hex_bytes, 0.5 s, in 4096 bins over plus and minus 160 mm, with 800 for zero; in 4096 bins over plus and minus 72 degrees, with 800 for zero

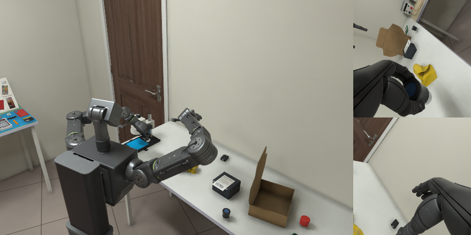R 85 771 1349, 11 94 32, 31 -34 89, 81, tips 13 -10 103, 18 89 104, 3 90 105, -11 90 102, -24 88 86. L -197 941 1513, 31 91 28, -77 7 63, 33, tips 12 -16 104, 20 -61 106, 5 -61 105, -9 -35 47, -18 -35 43. Base. Camera 1156, 0 47 88, 100 0 0

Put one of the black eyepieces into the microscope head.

8098017FE8008008000008008008008008008008008008008008008008008008006B5D0C5458226C57D6C7F800800800800800800800800800800800800800800800800800800
